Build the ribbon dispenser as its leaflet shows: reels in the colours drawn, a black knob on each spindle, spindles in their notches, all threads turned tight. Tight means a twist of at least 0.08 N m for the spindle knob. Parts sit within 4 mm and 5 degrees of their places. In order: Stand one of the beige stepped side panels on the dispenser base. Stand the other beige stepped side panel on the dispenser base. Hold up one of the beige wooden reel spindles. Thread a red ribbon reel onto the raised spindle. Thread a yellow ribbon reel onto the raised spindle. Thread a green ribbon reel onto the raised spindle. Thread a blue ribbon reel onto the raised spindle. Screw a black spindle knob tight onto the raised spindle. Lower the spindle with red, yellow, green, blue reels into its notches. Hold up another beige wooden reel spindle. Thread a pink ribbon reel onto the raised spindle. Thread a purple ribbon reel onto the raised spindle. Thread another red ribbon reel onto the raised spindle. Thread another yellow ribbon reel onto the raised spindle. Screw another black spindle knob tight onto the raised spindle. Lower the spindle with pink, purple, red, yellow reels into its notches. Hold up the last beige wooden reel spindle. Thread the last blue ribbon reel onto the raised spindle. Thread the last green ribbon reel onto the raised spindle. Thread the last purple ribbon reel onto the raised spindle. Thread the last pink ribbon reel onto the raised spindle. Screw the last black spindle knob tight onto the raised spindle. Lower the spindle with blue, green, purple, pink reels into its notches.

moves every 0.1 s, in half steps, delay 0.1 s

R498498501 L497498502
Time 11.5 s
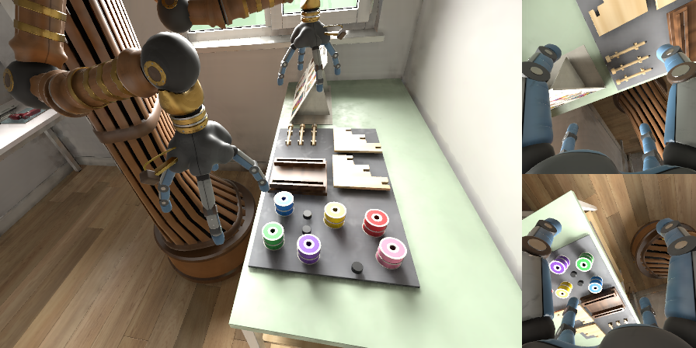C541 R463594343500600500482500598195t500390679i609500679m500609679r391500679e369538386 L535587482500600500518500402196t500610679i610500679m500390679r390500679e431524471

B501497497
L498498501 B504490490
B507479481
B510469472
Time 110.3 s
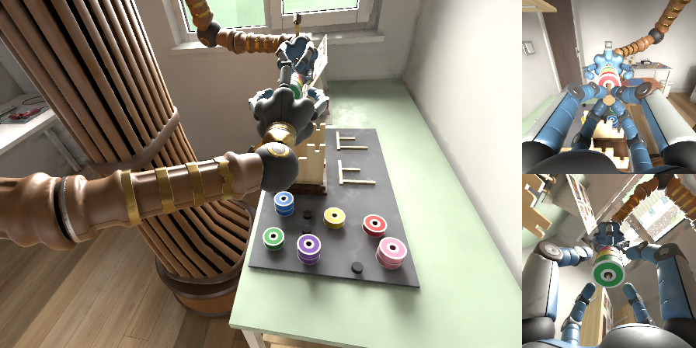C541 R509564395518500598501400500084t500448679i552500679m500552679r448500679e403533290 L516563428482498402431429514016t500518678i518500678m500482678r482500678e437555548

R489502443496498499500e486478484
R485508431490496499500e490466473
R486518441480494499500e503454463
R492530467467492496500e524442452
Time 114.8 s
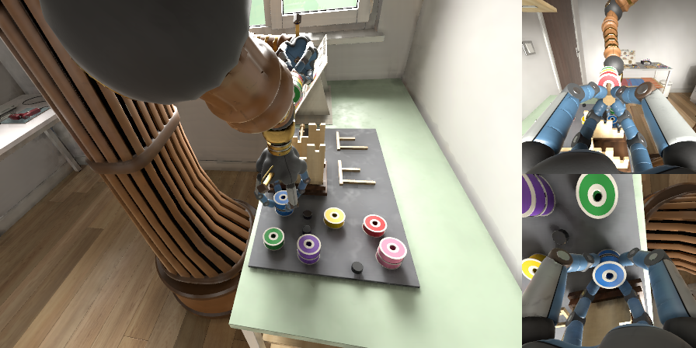C541 R501630373500600500467500594052t500466679i536500679m500537679r464500679e483497290 L516563429482498402431429514016t500518678i518500678m500482678r482500678e437555548

R500412500514504502500
R500414498529508502500
R499424496541510505500t500512495
R503434496547512504500
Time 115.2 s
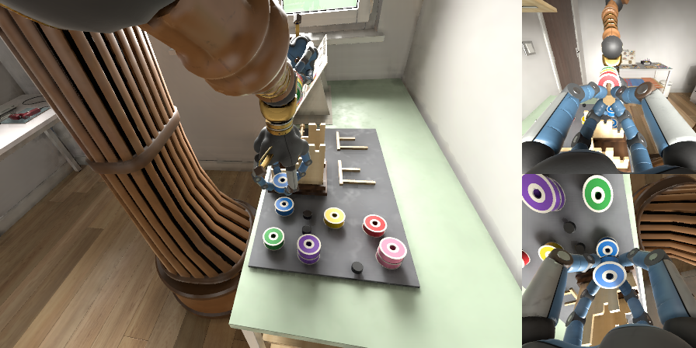C541 R501612373499599515471485595051t500466679i535500679m500537679r465501678e473483278 L516563429482498402431429515016t500518678i518500678m500482678r482500678e437555548

R505442495549512504500e412460445
R506446497549512504500e388496448
R506448497549512504500e367534457
R504450497549512504500e367556473
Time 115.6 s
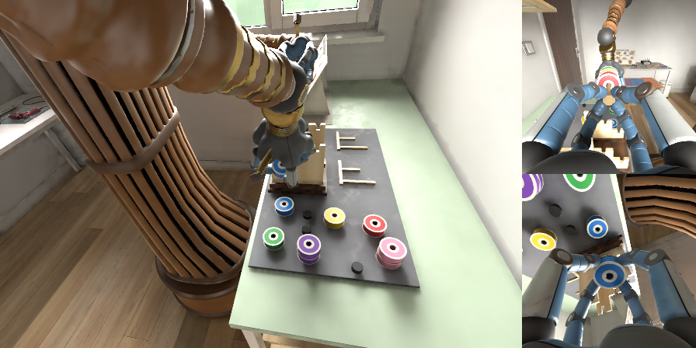C541 R502599373499588548480453586051t500466679i535500679m500537679r465501678e450481267 L516563428482498402431429514016t500518678i518500678m500482678r482500678e437555548

R504450497549514504500e369568487
R506448499549514504500e375582502
R506448501551512503500e385592517
R506448501551512501500e397594530
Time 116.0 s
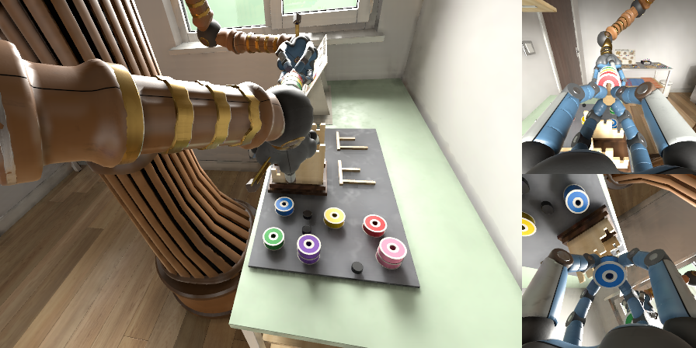C541 R503588374503566576489425565051t500466679i535500679m500537679r465501678e423497267 L515563428482498402431429514016t500518678i518500678m500482678r482500678e437556548

R504450501549512502500e410590538
R502450502549512504500e425586544
R504450503549512504500e438582548
R505450505549512504500e448580553
